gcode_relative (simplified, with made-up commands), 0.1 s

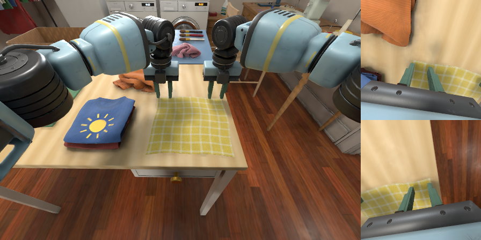R 665 -124 830, 0 -1 -100, -1 -100 1, 34. L 670 69 826, 0 0 -100, -1 -100 0, 34. Base. Camera 233 1 1170, 67 1 -75, 2 -100 0

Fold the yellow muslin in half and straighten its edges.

T1 G91 G1 X0.0 Y0.2 Z-2.8
T2 G91 G1 X0.1 Y-1.0 Z-2.7
